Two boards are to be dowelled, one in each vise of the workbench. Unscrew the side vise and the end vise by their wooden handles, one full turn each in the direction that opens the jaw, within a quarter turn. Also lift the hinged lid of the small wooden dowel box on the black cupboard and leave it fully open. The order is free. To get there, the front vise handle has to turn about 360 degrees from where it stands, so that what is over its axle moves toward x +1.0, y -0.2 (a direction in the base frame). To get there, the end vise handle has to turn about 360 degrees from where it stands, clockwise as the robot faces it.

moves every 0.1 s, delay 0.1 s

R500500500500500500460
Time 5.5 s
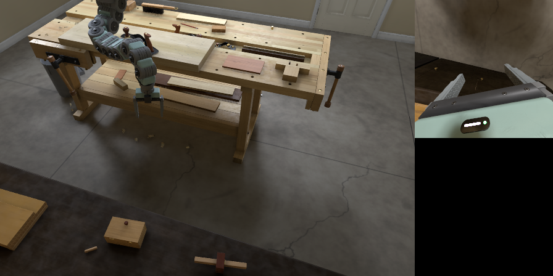C547 R431749524494599492599507512110e402683572

R499503496499505500460e498499499
R498507490497514499460e494496495
R495512483495524497500e489495491
R492518477492534496460e490500494
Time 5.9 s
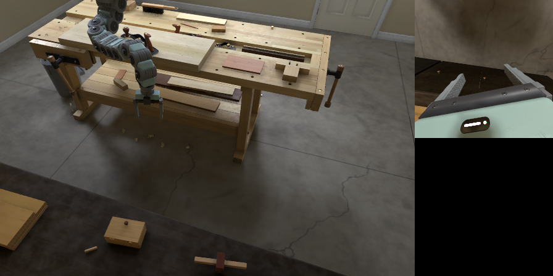C547 R430751521494599490600506498103e401682571

R486522475491541496462e495513497
R483523475490544495500e497523500
R478524477489545494500e495528503
R473524479489546494500e495530505
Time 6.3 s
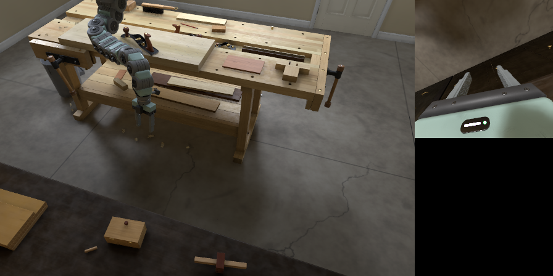C547 R424761511491598483581497441067e399687569

R469523482489546493500e495532507
R466522485490546493500e497533510
R461521488490546492500e499535512
R458519490489546492500e502535512
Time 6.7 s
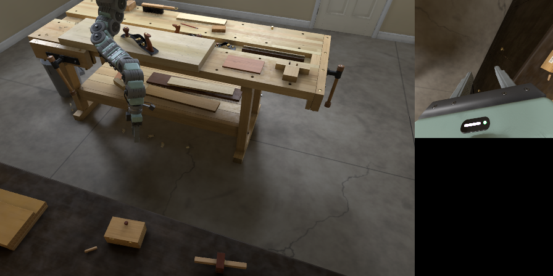C547 R410770504486596476525480405061e397700571

R455519495490546492500e503534512
R452517497490546492500
R450514499489546492500
R448513502489545492500
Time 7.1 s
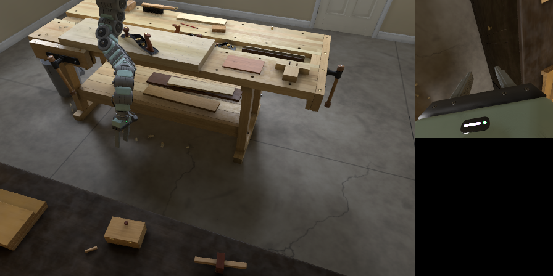C547 R388778502480594473450466420061e397716576

R448512506489545491500
R446509508489545491500
R445508511489545490500
R445508514489544490500
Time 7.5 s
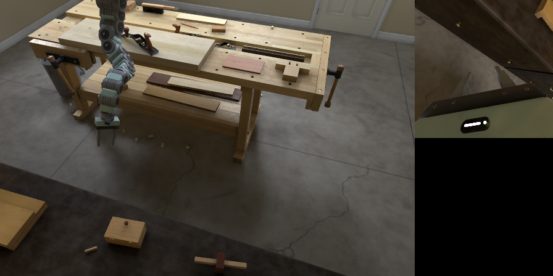C547 R368782504476593472411467467061e393723578

R444506517489545490500
R445506519489545489500
R444505522488544489500
R445504525488544489500
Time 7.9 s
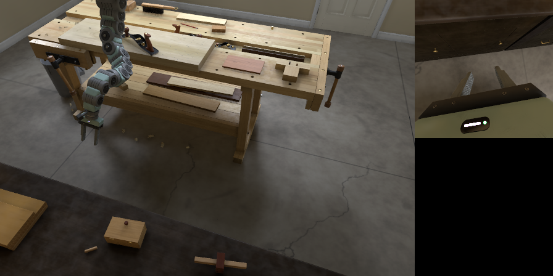C547 R341785514473593473410486542061e381731582

R446502527488544489500
R447503530488544489500
R448503533488544489500
R449501535488543489500
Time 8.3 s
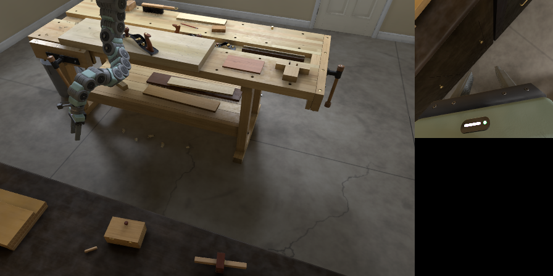C547 R321786525472592474448508585061e374734586

R451501537488542488500
R453501540487542488500
R455501542487542489500
R457500543487542489500
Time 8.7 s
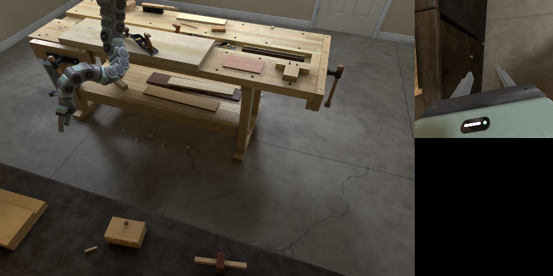C547 R300786542472592473511531595061e364735592

R459501546488542489500
R461501548487542489500
R464499547487540490500
R469499545488536490500
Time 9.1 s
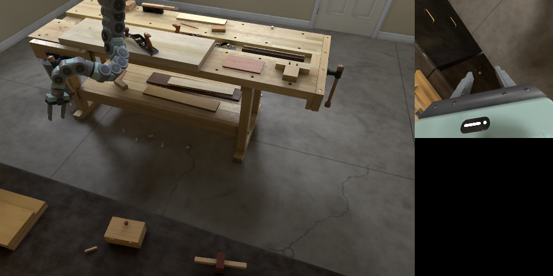C547 R283786562470591472568540561061e356735598

R475500538490530492500
R482500529492523494500
R490501517496513497500
R496500506499505499500
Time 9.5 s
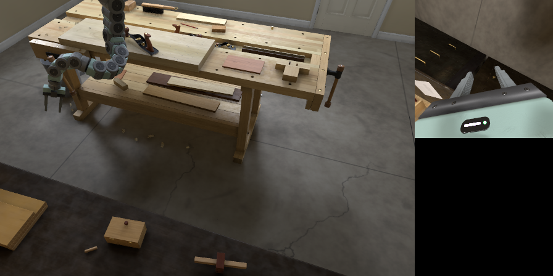C547 R274786577469591471590538523061e350733603

hold
R501500499
hold
hold
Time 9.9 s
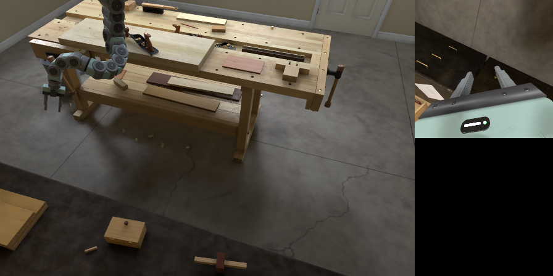C547 R273786578469591472590538521061e349733603

B500501500
B501507498
B502518494
B504530489
B506541486
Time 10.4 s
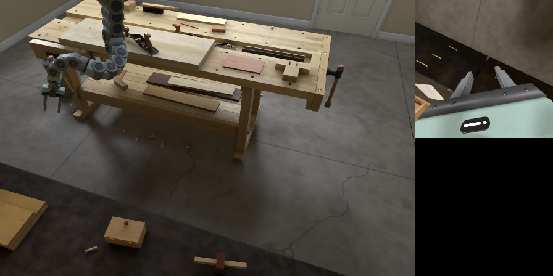C547 R271786574468591472591538520061e346733597

B507550483
B508557481
B509561479
B510563479
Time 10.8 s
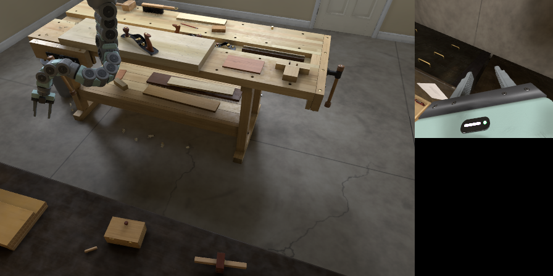C547 R261786561467591473591538516061e338733582

B509562479
B509559480
B508554481
B507547484
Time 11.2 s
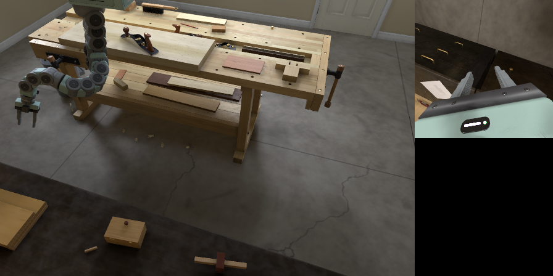C547 R247786544466591475592538510061e325733560

B505538487
B503521491
B502505495
hold
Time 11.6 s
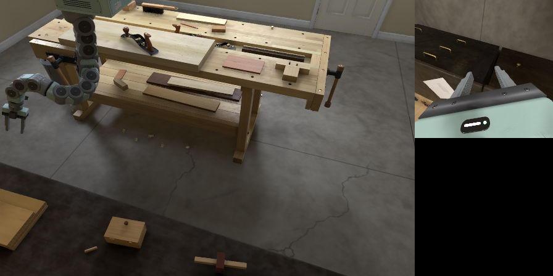C547 R236786533465591477592538506061e316733547

R500500501
hold
hold
hold
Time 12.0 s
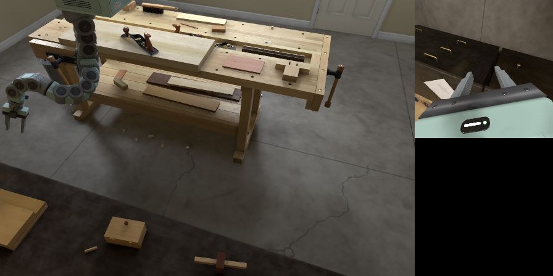C547 R237786535465591477592538506061e316733548

R500503500
R500508500e500508500
R500515500e500516499
R501521500e500522499
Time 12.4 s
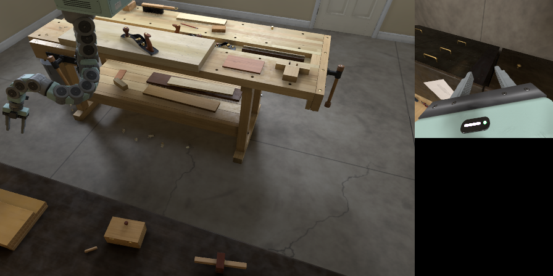C547 R236788535464591477592538506061e316734548

R500525500e501524501
R500527500e501524501
R500525500e501523501
R500522499e500522500
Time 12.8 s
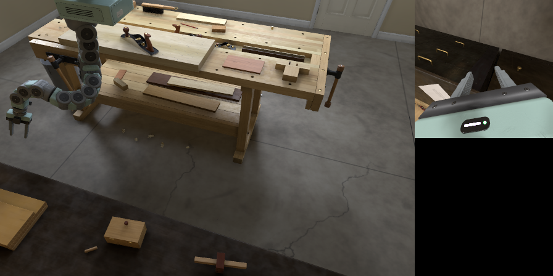C547 R236798535465591477592538506061e316744548

R500520500e500521500
R500520500e500520500
R500520500e500520500
R500520500e500520500
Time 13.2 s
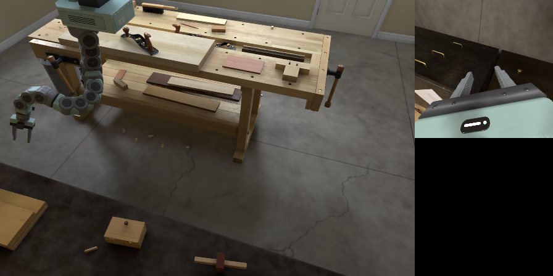C547 R237807535465591477592538506061e316753548

R500520500e500520500
R500520500e500520500
R500519500e500520500
R500516500e499518499
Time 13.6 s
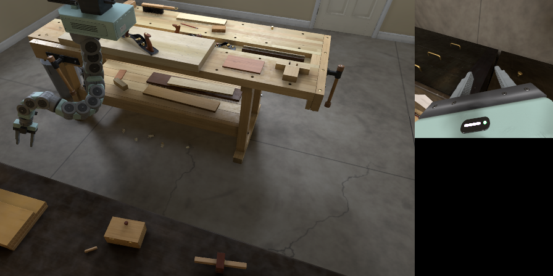C547 R237817535465591477593538506061e316764548

R500511500e499514498
hold
hold
hold
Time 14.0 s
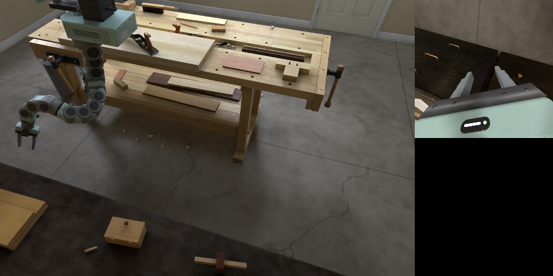C547 R237821535465591477592538506061e316768547

hold
hold
R496503511500504502500
R491506525501508504500
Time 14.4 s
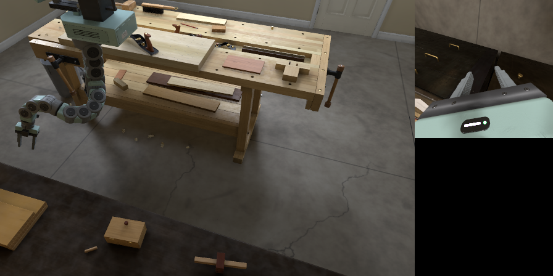C547 R236821537463590478592539504061e316768548

R487509540502512506500
R483510551503515508500
R482510559503518509500
R483508564503519510500
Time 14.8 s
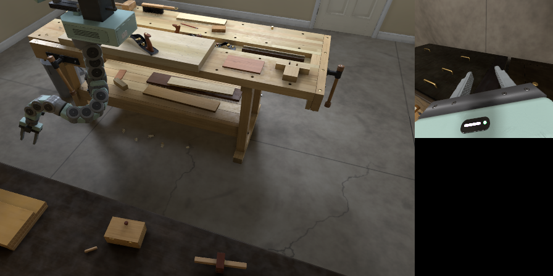C547 R230826557451587490587548486061e318774554

R485504566503519512500
R487502567504519513500
R490499568504519513500
R491497567503519513500
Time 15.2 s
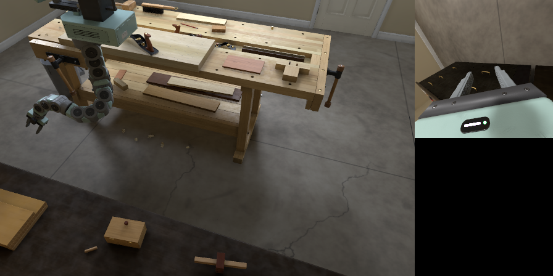C547 R225827582438578506573560469061e321778559

R494496567503519514500
R496493567503519515500
R499492568502519516500e507514514
R501491568501520517500e507520518
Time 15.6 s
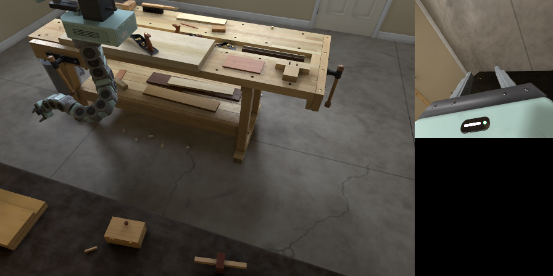C547 R222824610428565527549574454061e324782564

R504491568499521519500e504516514
R506492567497522521500e499509507
R508491567495524524500e492507504
R509491568492525527500
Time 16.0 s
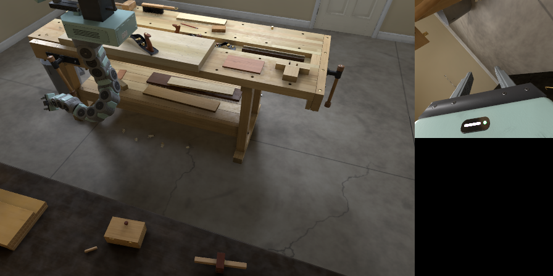C547 R224821639425545548511581442061e325788570

R511492565490526529500
R513490564489527531500
R513488561489526532500
R514487560489525532500
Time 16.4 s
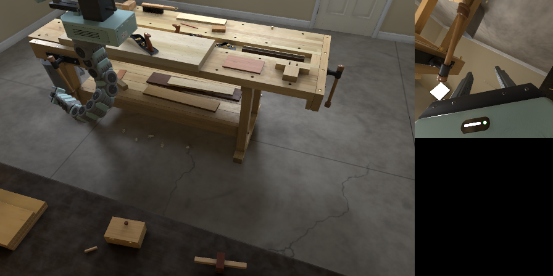C547 R229817666434523571455564438061e316790572

R516485557491523531500
R516485551493521528500
R514487540495516522500
R510490528496511515500
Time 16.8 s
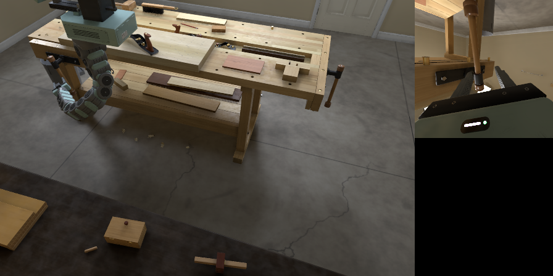C547 R237810691456507589414525456061e301790582

R505496514498505508500
hold
hold
hold
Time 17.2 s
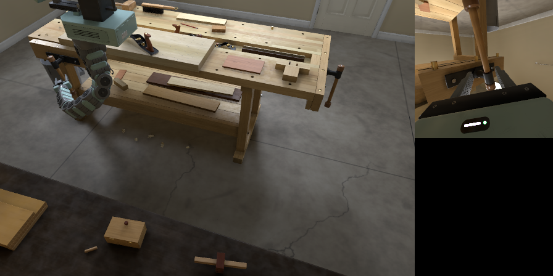C547 R238809695459505591410518459061e299790584

R495504509500500499489
R491509520499500499500
R486513532498500500500
R484518537498499500500
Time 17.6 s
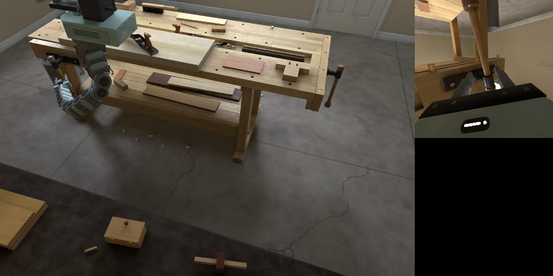C547 R234813702460506591410518460050e295792591

R485517538498498499500
R487516534
R490513526498499499500
R492509518
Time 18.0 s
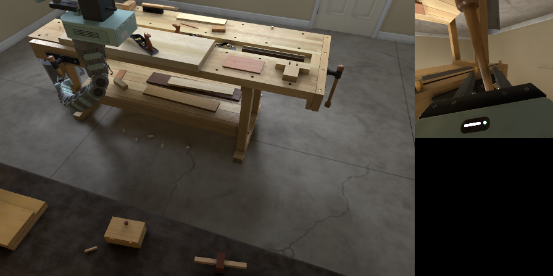C547 R229819715459508591411518459050e292796604

R494506511
R497504505499498500500
R499501503
hold
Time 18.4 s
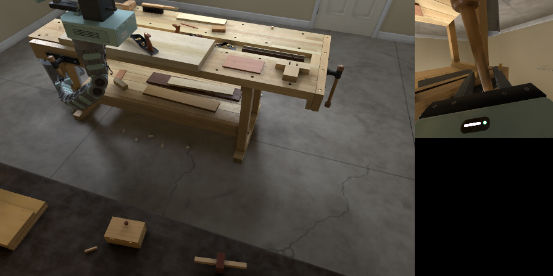C547 R228821720458509590411517457050e291797611

hold
hold
R500500500500500500472
hold
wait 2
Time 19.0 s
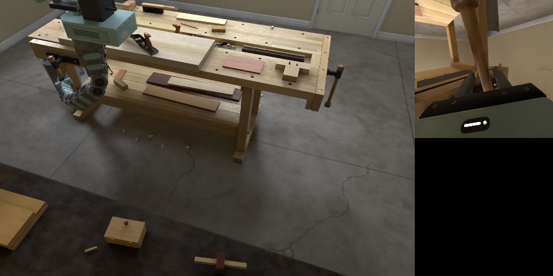C547 R227821720458509590411517457046e291797611

hold
hold
hold
hold
R502500501500500500496
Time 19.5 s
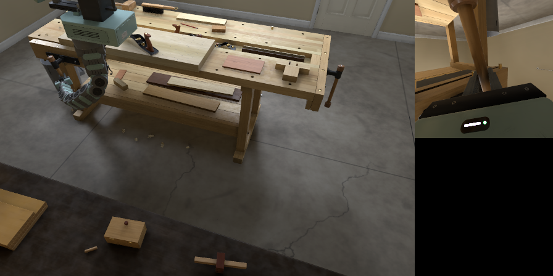C547 R227821720458510590412518457025e290797611

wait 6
R506498500502500496500
R511496498504500492500
R518492496507499486500
R521488495509498482500
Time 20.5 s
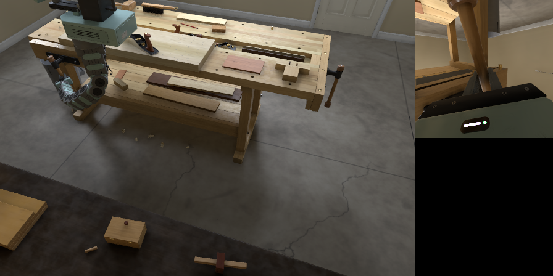C547 R229820719458510590413524457025e291796610

R523482494512498477500
R522478494514498473500
R519474496516497469500
R516471497518497467506
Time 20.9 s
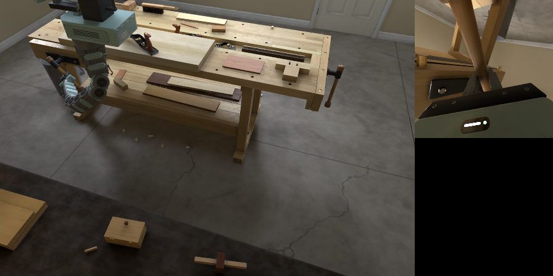C547 R238814716458511590428556459025e295794602

R512470498519496463500
R508469499521495460500
R504469500521495457500
R500468501523495454505e503496500
